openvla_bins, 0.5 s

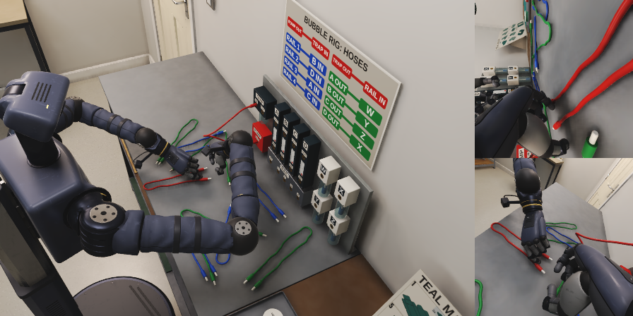R -76 35 1424, -14 75 65, -42 -64 64, 12, tips 17 28 106, 17 66 108, 7 43 74, -10 40 66, -21 39 59. L -160 46 1564, 59 22 78, -55 -59 59, 38, tips 15 -11 124, 15 -83 125, 6 -44 74, -10 -40 66, -21 -39 59. Base. Camera 1157, 0 -71 -71

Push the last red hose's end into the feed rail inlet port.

128 128 128 128 128 128 30 128 128 128 128 128 128 128 128 128 128 128 128 128 128 128 123 122 119 128 128 128 100 128 128 128 128 128 128 128 128 128 128 128 128 128 128 128 128 128 128
